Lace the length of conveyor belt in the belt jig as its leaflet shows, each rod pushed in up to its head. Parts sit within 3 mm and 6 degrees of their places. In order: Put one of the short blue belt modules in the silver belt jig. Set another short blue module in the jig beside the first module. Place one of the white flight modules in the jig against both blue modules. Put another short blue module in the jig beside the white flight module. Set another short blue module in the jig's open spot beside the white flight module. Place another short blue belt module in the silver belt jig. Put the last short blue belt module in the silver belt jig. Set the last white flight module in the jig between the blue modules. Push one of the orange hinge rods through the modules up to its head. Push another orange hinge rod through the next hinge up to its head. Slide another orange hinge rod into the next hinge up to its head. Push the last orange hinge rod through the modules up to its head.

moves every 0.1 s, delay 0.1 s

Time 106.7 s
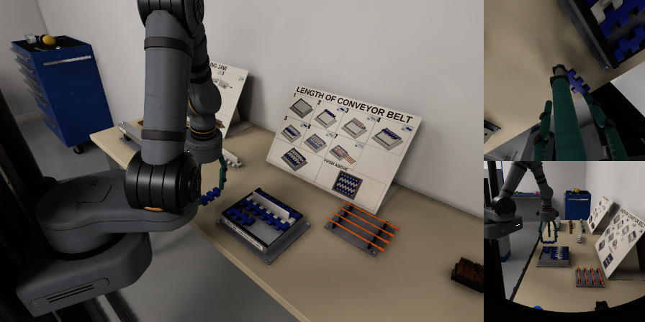C533 R472630416493599510574512434088e471506377

R516490483499482499500
R515497483500482499500
R515500482500483500500
R516500481500483500500
R516500482500482499500
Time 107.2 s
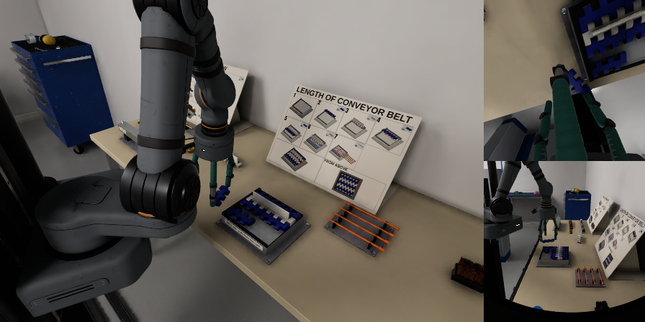C533 R479625407491599507590511458088e475504367

R515500482500482499500
R515501482500482500500
R516501483500482500500
R516500483500482500500
R516500482500482500500
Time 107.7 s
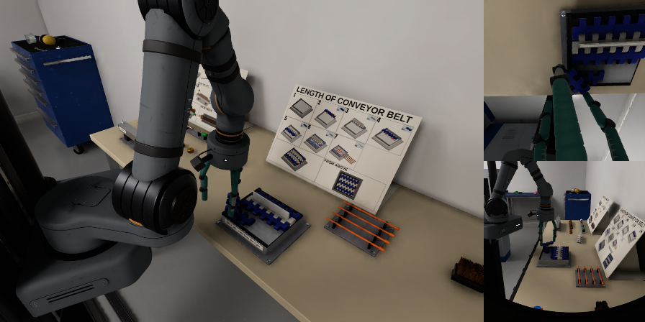C533 R488626396489599504599511495088e479504361

R515500482500482500500
R515501482501482500500
R516501482501482500500
R516500482500482500500
R515500483500483500500
